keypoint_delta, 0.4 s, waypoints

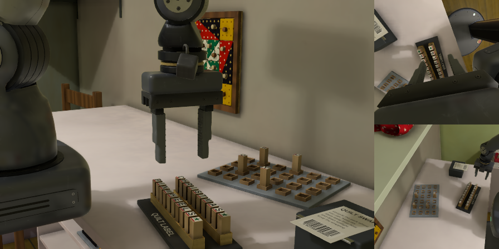R -6 185 652, 1 100 0, -93 1 -37, 58. Base. Camera 351, 0 21 98, 100 -1 0

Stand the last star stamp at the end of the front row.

R495488501547501519450500480 B500500500
